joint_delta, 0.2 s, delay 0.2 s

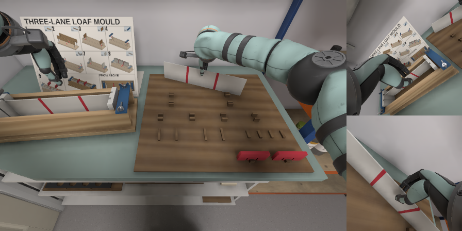R joints 103 30 -95 49 88 -68 88, 737 -124 88, 7 -2 -100, 95 -29 8, 20, tips 12 23 105, 18 56 106, 4 55 105. L joints 88 88 -48 126 116 -110 105, 464 263 252, 0 0 -100, -99 -17 0, 13, tips 13 -27 104, 17 -52 106, 4 -52 106. Torso joints 211. Base. Head 0 40. Camera 164 1 469, 65 0 -76, 0 -100 0

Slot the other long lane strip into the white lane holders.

R500500500500500500500484t500509500i500490500m500491500 L500500500500500500500501t500500500 B500500500 E500500
